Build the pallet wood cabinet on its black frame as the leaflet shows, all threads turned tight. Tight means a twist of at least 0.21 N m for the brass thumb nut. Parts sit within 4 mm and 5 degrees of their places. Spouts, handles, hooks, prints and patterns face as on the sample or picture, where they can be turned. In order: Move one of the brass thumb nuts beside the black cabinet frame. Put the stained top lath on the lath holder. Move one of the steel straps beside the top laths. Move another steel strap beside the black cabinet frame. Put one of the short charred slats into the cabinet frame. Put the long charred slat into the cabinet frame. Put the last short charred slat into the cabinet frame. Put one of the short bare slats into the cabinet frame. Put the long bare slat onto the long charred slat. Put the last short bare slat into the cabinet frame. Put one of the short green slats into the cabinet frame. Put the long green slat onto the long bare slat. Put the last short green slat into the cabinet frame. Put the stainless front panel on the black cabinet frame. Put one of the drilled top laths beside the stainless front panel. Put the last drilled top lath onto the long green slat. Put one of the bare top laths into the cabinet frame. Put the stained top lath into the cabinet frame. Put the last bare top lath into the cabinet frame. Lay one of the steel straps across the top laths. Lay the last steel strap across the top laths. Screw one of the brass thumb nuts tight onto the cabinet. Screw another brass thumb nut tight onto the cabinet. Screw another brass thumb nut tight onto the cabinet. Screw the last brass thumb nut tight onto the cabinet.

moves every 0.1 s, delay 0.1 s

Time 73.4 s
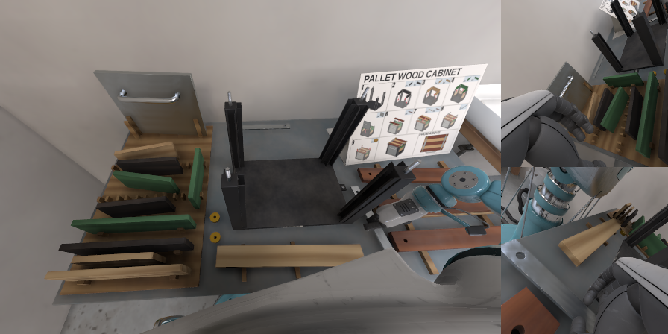C555 R589636290500600500401500485011t517528608i518563609m506545563e629555238 L372553278500600500443500418037t515479624i524427626m506427625e368526193 E484556

R499502500501501500500
R499504499501501499500
R499505499501500499500
R499505500502500499500e501496503
R499505500502501499500e503489508
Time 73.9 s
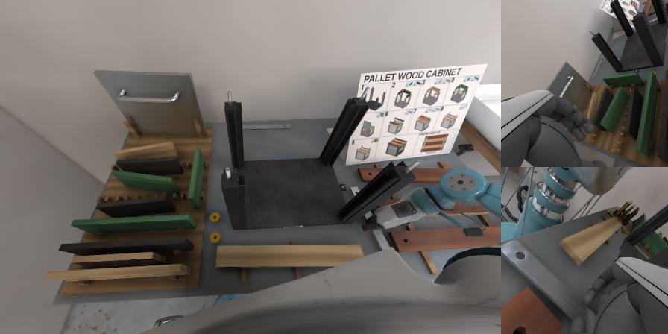C555 R588638290501600501401501486011t517528608i518563609m506545563e629555238 L372553278500600500443500418037t515479624i524427626m506427625e368526193 E484556

R500505499501501499500e504486510
R504504500e503489508
R509502500e501495503
R513500500e501495499
